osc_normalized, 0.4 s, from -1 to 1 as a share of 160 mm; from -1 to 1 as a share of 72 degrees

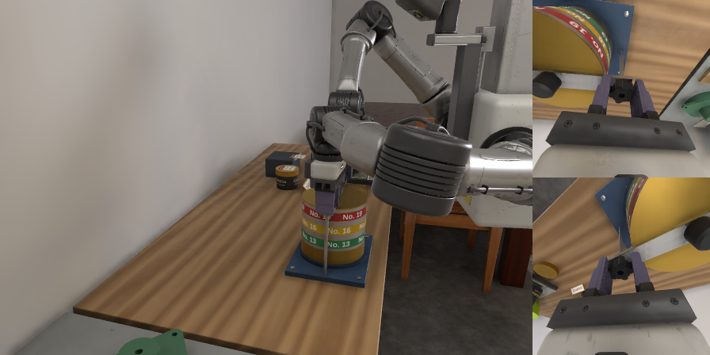R 372 -6 183, 0 0 -100, 48 88 0, 32. L 405 191 182, 0 0 -100, 24 97 0, 33. Base. Camera 408 1016 524, 14 -93 -33, -99 -15 -2

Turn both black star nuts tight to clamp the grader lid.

[-0.002, 0.001, 0.000, 0.005, -0.002, -0.103, 1.00, 0.001, 0.000, 0.000, -0.002, 0.007, -0.101, 1.00, 0.000, 0.000, 0.000]
